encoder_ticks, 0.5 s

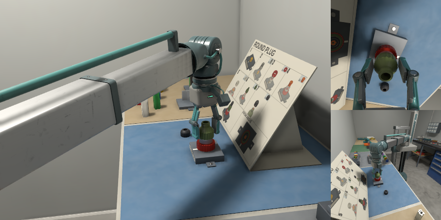R joints 43 93 255 229 0 -93 118, 741 -640 957, 0 0 -100, -33 94 0, 51. Torso joints 637. Camera -78 -467 1348, 93 -7 -36, -10 -99 -6
2535,3111,255,229,2047,985,3387,51,637

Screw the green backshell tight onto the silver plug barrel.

2535,3111,254,229,2048,986,2481,51,637
